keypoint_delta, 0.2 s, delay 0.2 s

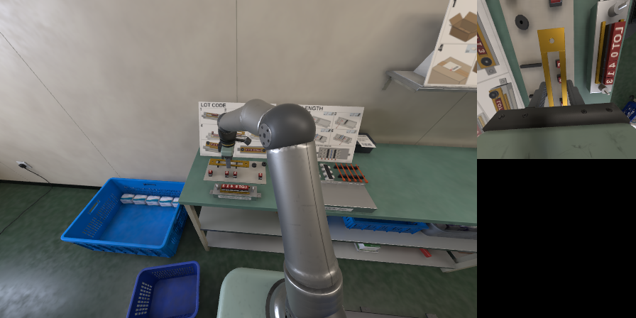R -45 559 543, 0 100 1, -9 1 -100, 40. Camera 651, 0 70 71, 100 0 0

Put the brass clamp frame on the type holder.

R522499413495499461503499539
